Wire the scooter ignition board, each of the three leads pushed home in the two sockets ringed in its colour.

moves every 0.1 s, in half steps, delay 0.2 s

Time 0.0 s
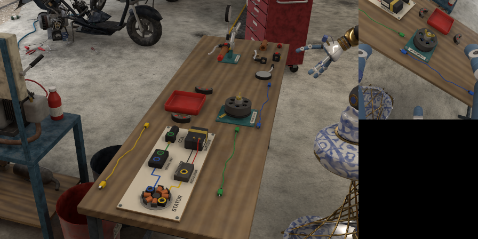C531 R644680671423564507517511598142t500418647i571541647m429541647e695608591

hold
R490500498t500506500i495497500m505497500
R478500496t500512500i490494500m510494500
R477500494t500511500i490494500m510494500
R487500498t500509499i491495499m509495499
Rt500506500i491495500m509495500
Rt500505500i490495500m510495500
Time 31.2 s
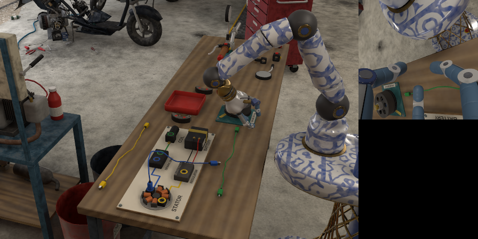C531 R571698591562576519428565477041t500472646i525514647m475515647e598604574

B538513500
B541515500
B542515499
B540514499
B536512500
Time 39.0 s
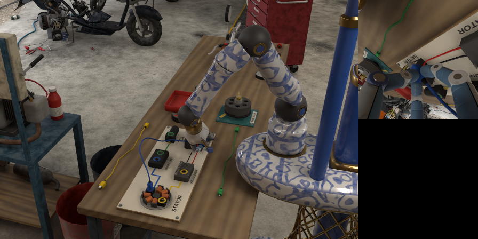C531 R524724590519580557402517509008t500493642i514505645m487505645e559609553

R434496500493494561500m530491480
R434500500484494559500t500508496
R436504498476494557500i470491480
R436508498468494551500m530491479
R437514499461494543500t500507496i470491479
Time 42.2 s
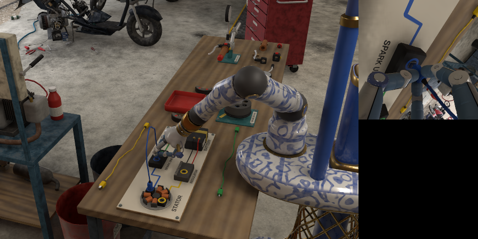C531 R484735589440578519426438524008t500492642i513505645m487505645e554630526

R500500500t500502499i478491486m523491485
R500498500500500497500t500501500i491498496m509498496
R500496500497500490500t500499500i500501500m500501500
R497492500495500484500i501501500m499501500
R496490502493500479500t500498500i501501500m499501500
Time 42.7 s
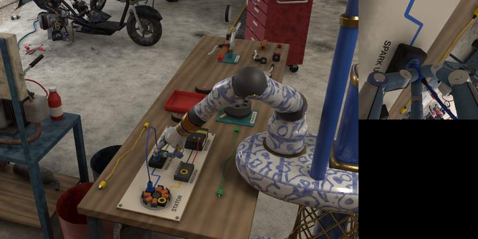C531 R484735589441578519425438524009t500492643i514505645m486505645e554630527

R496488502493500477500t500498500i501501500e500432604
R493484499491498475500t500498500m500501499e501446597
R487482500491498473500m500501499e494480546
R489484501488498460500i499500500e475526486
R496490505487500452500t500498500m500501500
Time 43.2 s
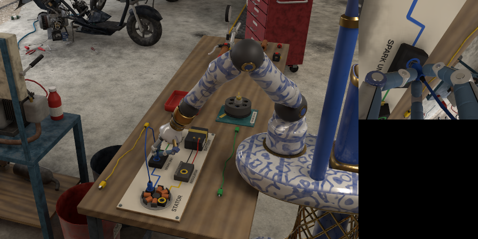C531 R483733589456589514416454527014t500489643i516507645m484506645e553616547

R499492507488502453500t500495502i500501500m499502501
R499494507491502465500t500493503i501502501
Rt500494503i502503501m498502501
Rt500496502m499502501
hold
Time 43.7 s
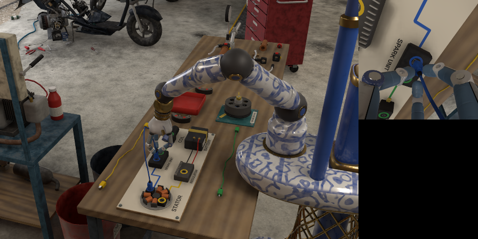C531 R482730589488599504405488530018t500484644i516508646m484508645e545625544

Rt500498501
Rt500502500i498499500m502499500
R500500500t500505500i496498500m504498500
R497500500
Rt500504500i496498500m504498500
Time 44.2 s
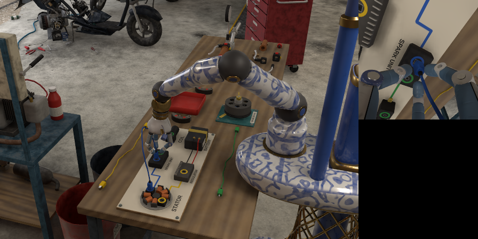C531 R482730589490599503405489530022t500481646i517509646m484510646e544625544

Rt500504500i496498500m504498500
R500502500t500504500i496498500m504498500
Rt500504500i496498500m504497500
Rt500504500i496498500m504497500
Rt500504500i496497500m504497500
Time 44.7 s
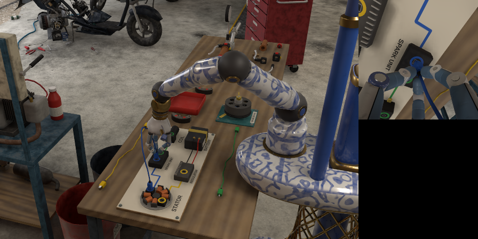C531 R482731589490599503405489530008t500489646i511506647m489507646e544626544

R500502500t500505500i500500499m505497500
R501506498t500505500i500501499m501500499
R501510498t500503498i494497497m505497497
R501514498t500507496i486492494m512493493
R501516498t500511493i481488489m518488489
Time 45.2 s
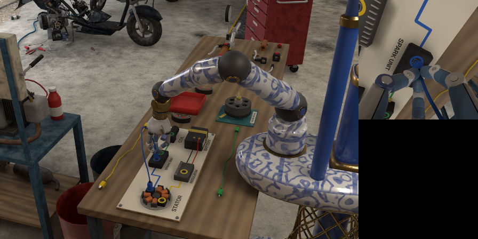C531 R482730589490599503405489530003t500494647i511506647m491506647e544626544

R504520498t500513492i480488487m520488487
R503524500
R501524498
R501524498
R501528498
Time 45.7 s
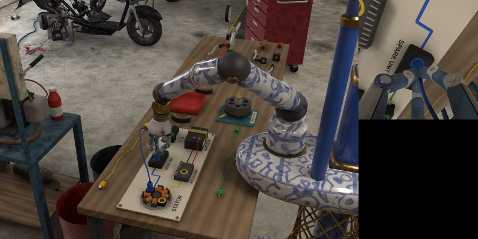C531 R482732589489599503405489530000t500494646i508504646m492503646e543626544

Ri481490488
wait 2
R501518498
R501510498
R501502498
R501494498
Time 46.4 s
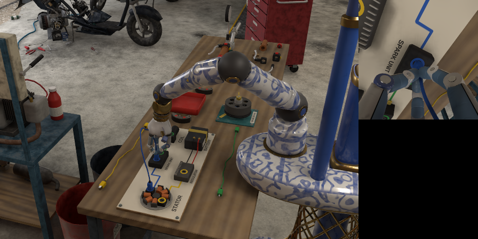C531 R482732589489599503405488530000t500494646i508504646m492503646e543626544

R501490498
R500490500m519491488
R500496500
R500502500t500509495i486493492m513496493
R500506500t500507496i488495494m511498495
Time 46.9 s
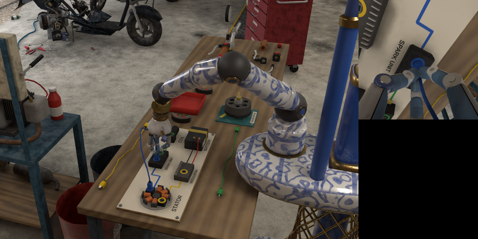C531 R482732589490599503405490530000t500494646i508503646m493500646e544626544

R500510500t500508496i487494493m512498494
R501510498t500509495i486493492m513497493
Rt500510494i485493491m514496492
Rt500511494i484492490m515496491
Ri483491489m516495490
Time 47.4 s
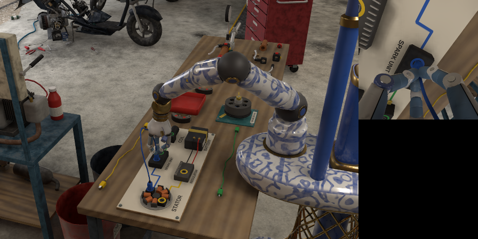C531 R482732589490599503405489530000t500494646i508504647m493500646e543626544

hold
R500506500t500503496i490496493m509499494
R500502500t500489500i505504499m494507500
R500498500t500479501i515510500m484513501
R502494501t500479502i517511501m482514502
R502492501i513508502m487510502
R503492500i505503501m494504501
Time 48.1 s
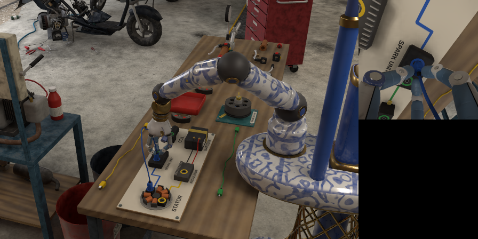C531 R482732589490599503405489530022t500480646i516509646m484508645e543626544

R507488498t500499500m499501500
R512482497
R524466498499500507500
R536450503498502516500
R545436514495506529500
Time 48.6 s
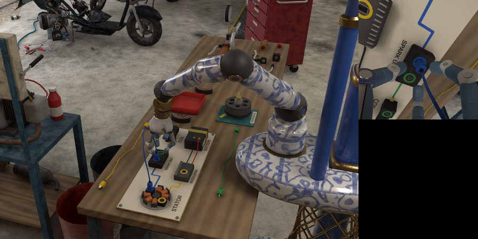C531 R484728589489599503405489530041t500471647i525514647m475514646e546624543

R543430529494510541500
R533430549493518551500
R515438565495524555500
R493452571497532549500
R476468570498536542500
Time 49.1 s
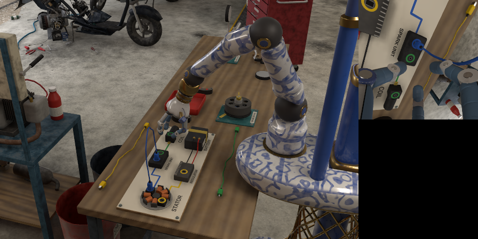C531 R493711596456590502418460540041t500472647i524514647m475514646e568604555

R455480564497540536500
R428488563495548532500e429536445
R404496555493558525500
R390508534489562517500
R390522508482562506500
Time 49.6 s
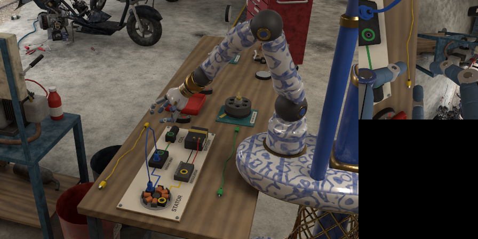C531 R482705614433572521455439565041t500472647i524514647m475514646e569601564

R395532484476560499500
R404536463469558491500
R418538446461552485500
R432540434455544480500
R445540427446536478500
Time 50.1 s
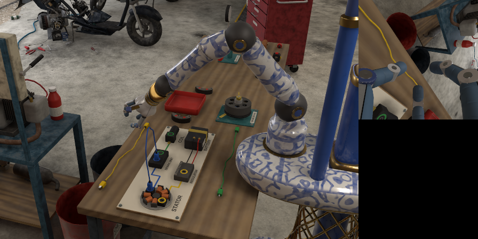C531 R457712613451578539497455589041t500472647i524514647m475514646e550611568

R455538424442530477500
R463534428438524479500
R467534429435518482500
R471530429433512488500
R474530432432506493500
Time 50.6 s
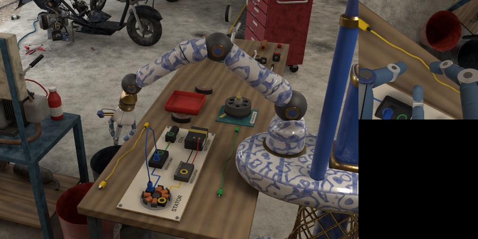C531 R445723593476597505521500598041t500472647i524514647m475514646e535626585

R478530434431504497500
R481532440437502499500
R483534446448500502500
R486532456459500504500
R489530466472500503500
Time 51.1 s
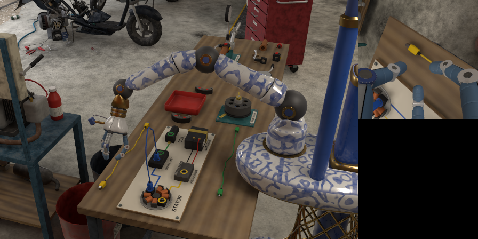C531 R439730574480586453527551582041t500472647i524514647m475514646e528644601

R494526475485500503500
R497518485493500502500
R499510492
hold
hold
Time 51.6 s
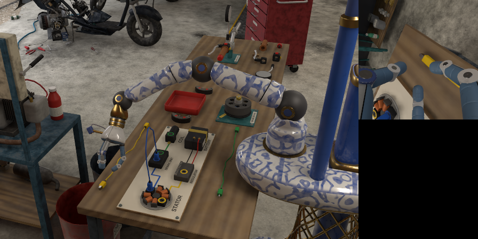C531 R437735566478575438525566571041t500472647i524514647m475514646e525655606

hold
R498506499t500502500i498499500m502499500
R495514496499500502500t500501500i498499500
R492524494497500500500t500506498i492495497m507496497
R491532493497500500500t500503500i498499500m503499500
R490538490497500500500t500504499i494497498m505497499
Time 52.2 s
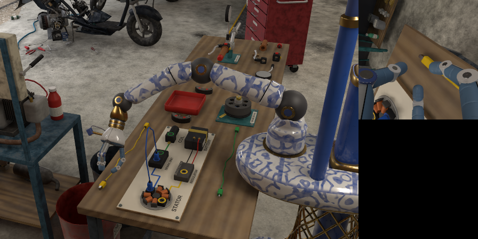C531 R436737566478575438525566571038t500473647i523513647m477513646e524657605

R491540488496500502500t500499501i501501501m499501502
R493534489t500503499i496498499m503498499
R495528494t500499501i503501501m498501501
R498518496
R500510497
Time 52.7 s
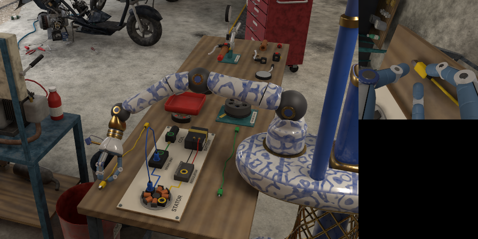C531 R434746563478573436524568569029t500477646i518511646m481511646e522666604

hold
hold
hold
R500502500t500506500i496498500m505498500
R500506500t500510500i491495500m508496500
R500506500t500504499i496498499m504498499
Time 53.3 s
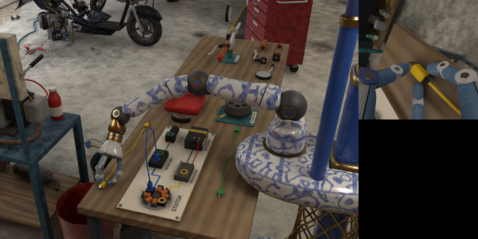C531 R434749563477573436524568569031t500476647i521511646m480511646e522668603

R498506499t500508497i490495496m510495496
R498506499t500510494i486493492m514493492
Rt500510495i486494493m514493493
R500502500t500506497m514495493
Rt500505498
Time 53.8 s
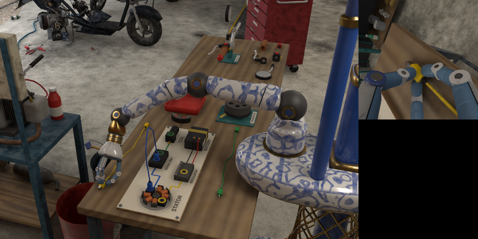C531 R433750563478573436524568569012t500488644i514505645m486505645e521670603

hold
Ri486496493
Rm514496493
hold
R500496500
R500490500
R500480500t500504498
R500474500t500503499i485496493m515497493
R500472500
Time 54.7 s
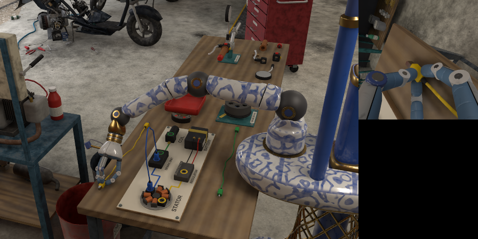C531 R433749563477573436524568569011t500490643i514505645m486505645e521669603

R501474498i485497493
R503484500
R502494501t500502499
hold
Rm516497493
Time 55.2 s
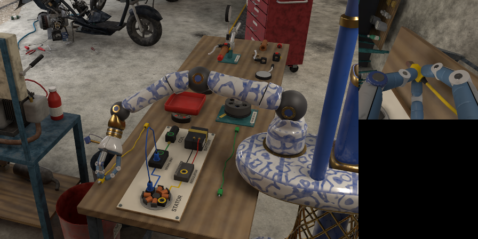C531 R434743562477573436524568569010t500490643i514505645m486505645e522664603

R500496500t500505497i482495490m519495490
R500488500t500511494i474490483m527490483
R502476501500498503500t500512493i472490481m528489481
R504456508504496508500
R506438515508494516500t500509495i471490481m528490481
R512428524515488527500i471490480m528490480
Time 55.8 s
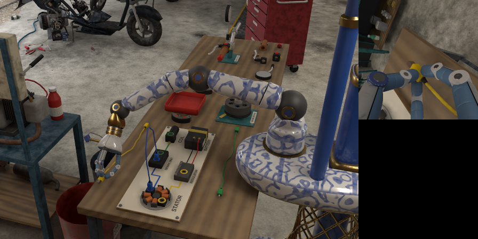C531 R434741563477573436523568569008t500493642i514505645m487505645e523663603

R517426534520484536500m529490480e546416538
R522432547525480542500
R527440557531478545500i471491480m529491480
R530450562537476544500t500508496
R531458565540476544500i470491480
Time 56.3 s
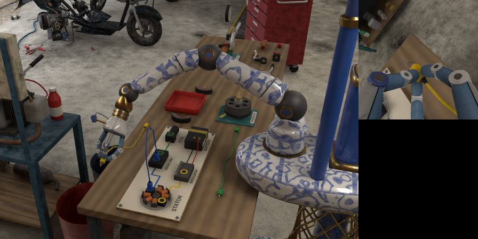C531 R436724570465574443498560580008t500493642i514505645m487505645e532643611

R533464569543476539500t500507496m530491479
R536466568546476536500
R538468568549476531500i470491479
R540472569552476528500
R541474568553476523500t500506497i469491479
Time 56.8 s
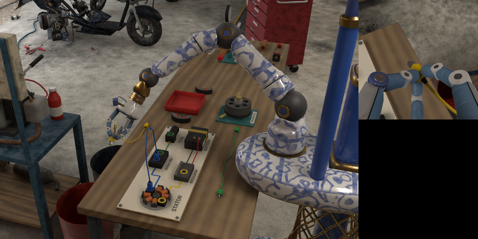C531 R444713588447576461464521591008t500493642i514505645m487505645e549627619

R541478565552476518500
R537480560547478514500m531491478
R530484549540482511500
R520490536531488506500t500505497
R513494523519492502500
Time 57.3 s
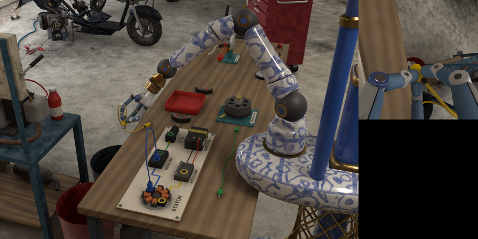C531 R455707605438577484445472579008t500493642i514505645m487505645e562614617

R505496509
R502498504503500500500t500505498
Rt500504498i469492478
hold
Rm531492478 B499500500
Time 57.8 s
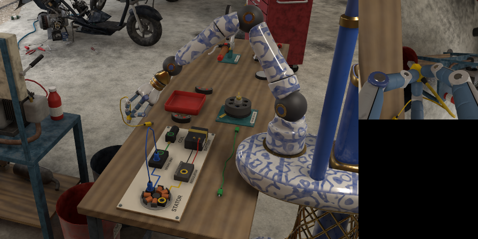C531 R458705611436577491441459569008t500493642i514505645m487505645e565611614

B490500500
Ri469492479 B475500501
Rt500503499 B459501501
R507496498 B450501501
B448501501
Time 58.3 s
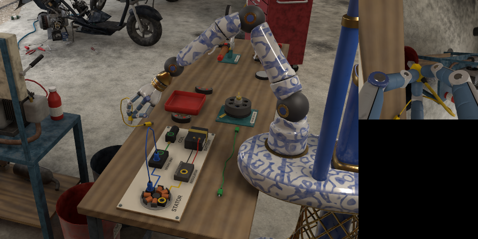C531 R461706610437577491441459569008t500493642i514505645m487505645e569611613

Ri468492478 B454500501
Rm532492477 B467500501
Rt500503499 B484500500
Ri469493479m531493478
Rt500502499
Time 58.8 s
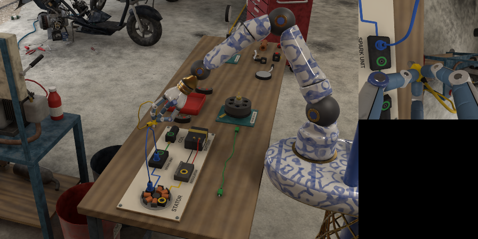C531 R485705602436577491441459569008t500492643i514505645m487505645e591611605

Ri468493478
Rm532493477
Rm532493478
Rt500501500i469493479m531493478
hold
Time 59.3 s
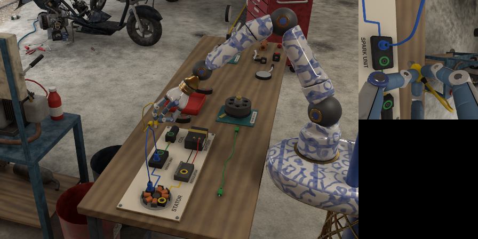C531 R485705602436577491441459569008t500492642i513505645m487505645e592611605

Rm532493478
Ri468493478m532493477
hold
Rt500501500i468494478m532493478
Rm532494478
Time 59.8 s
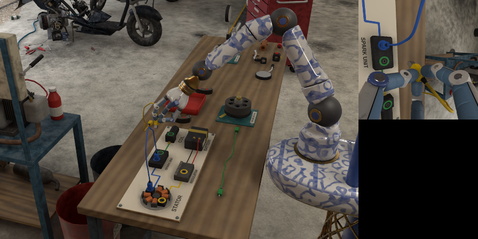C531 R485705602436577491441459569008t500492643i514505645m487505645e592611605

hold
Rt500500501
hold
R507502495503500500500
R517506491504498501500
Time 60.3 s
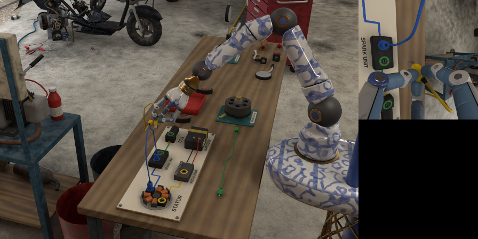C531 R485705602436577491441459569008t500492643i513505645m487505645e592611605

R536514477513494500500
R555524462522490502500
R569532445530486501500
R578538437534484499500
R572540432535484497500e496474372
